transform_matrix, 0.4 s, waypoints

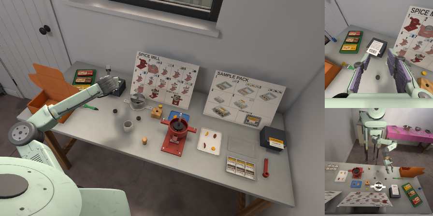R 904 -44 256, 80 6 -60, 7 -100 0, 46. Base. Camera 37 -222 1004, 66 -9 -74, -6 -100 7
matrix: 0.595 0.070 0.801 0.904 0.040 -0.998 0.058 -0.044 0.803 -0.002 -0.596 0.256; gripper: 0.046
base: 0.000 0.000 0.000

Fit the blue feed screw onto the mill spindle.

matrix: 0.543 0.298 0.785 1.025 0.167 -0.955 0.246 0.061 0.823 -0.003 -0.568 0.230
